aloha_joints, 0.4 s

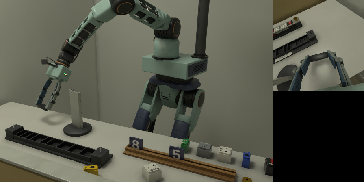R joints -5 65 -54 105 115 58 67, 590 -267 94, 59 1 -81, 2 -100 0, 67. Torso joints 373. Base. Camera 1156 740 515, -73 -61 -32, -64 77 0
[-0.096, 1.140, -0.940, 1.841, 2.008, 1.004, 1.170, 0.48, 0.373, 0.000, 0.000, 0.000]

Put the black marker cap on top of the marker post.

[-0.275, 0.936, -1.066, 1.986, 1.850, 0.968, 1.306, 0.42, 0.373, 0.000, 0.000, 0.000]
